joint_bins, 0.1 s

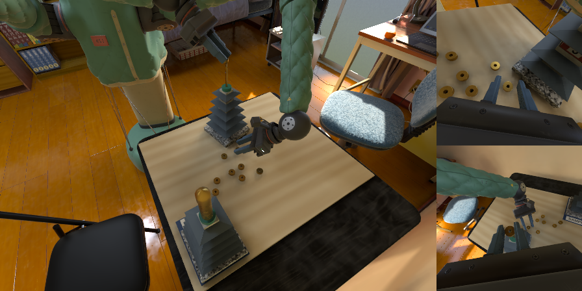R joints 122 -1 -99 104 -106 45 68, 592 421 1053, 42 61 -67, 82 -57 0, 21. L joints -53 129 17 91 -11 71 -126, 708 448 775, -32 -67 -67, -91 42 0, 35. Torso joints 486. Camera 1132 310 1319, -63 9 -77, 19 98 -4

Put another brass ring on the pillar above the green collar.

128 128 128 128 128 128 128 36 127 128 128 128 128 128 128 37 128
